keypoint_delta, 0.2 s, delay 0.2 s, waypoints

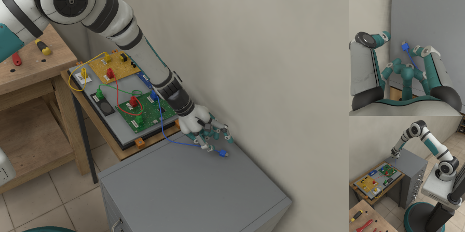R 169 802 618, 60 78 -17, -72 62 31, 55, tips 0 -66 147, 21 -6 146, -9 -15 107, 14 -18 84, -22 -7 147. Base. Camera 853, 5 74 67, 100 -6 0

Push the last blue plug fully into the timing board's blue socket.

R509515500503497498497502502i500500500m497498489r499501509l500500500 B500500500
